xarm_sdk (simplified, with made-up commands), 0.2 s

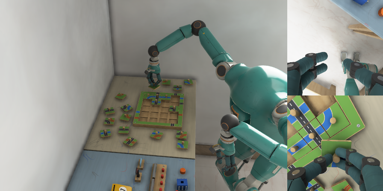R 378 -586 79, -1 1 -100, 48 -88 -1, 3, tips 0 -12 145, 12 9 147, -12 8 147. L 403 242 140, 0 1 -100, 0 -100 -1, 27, tips 0 23 145, 12 -21 146, -12 -21 146. Base. Camera 1078 1054 1199, -29 -77 -56, -93 37 -2
right.set_servo_cartesian([378.1, -585.7, 78.7, -179.3, 0.2, 28.9])
right.set_gripper_position(20)
right.move_thumb(0.0, -11.9, 145.1)
right.move_index(11.5, 8.7, 146.6)
right.move_middle(-11.5, 7.7, 146.8)
left.set_servo_cartesian([403.2, 242.3, 139.6, -179.3, -0.2, 0.2])
left.set_gripper_position(183)
left.move_thumb(0.0, 23.0, 145.3)
left.move_index(11.5, -21.2, 146.1)
left.move_middle(-11.5, -21.2, 146.1)
base.move(0.0, 0.0, 0.0)

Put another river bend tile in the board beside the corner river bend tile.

right.set_servo_cartesian([421.1, -555.6, 79.6, -179.4, 0.1, 5.6])
right.set_gripper_position(0)
right.move_thumb(0.0, -10.2, 144.4)
right.move_index(11.5, 7.1, 146.0)
right.move_middle(-11.5, 6.5, 146.2)
left.set_servo_cartesian([403.2, 242.4, 139.6, -179.3, -0.2, 0.2])
left.set_gripper_position(184)
left.move_thumb(0.0, 23.3, 145.5)
left.move_index(11.5, -21.7, 146.0)
left.move_middle(-11.5, -21.7, 146.0)
base.move(-0.1, 0.0, 0.0)
